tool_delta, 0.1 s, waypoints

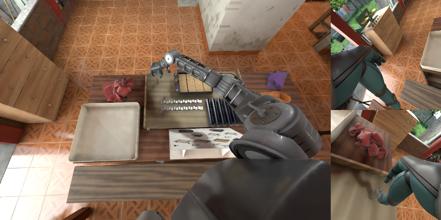R -63 720 559, 0 100 0, -96 0 28, 20, tips 15 22 124, 15 72 126, 6 43 74, -10 40 66. L -507 336 -254, 0 100 0, 77 0 -64, 96, tips 15 12 123, 21 -106 124, 4 -106 125, -13 -107 122. Base. Head -50 68. Camera 1659, 0 93 38, 100 0 0

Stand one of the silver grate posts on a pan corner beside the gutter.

R500500524500501501499t500500500i500500500m500500500r500500499 L500500500 B500500500 E503500
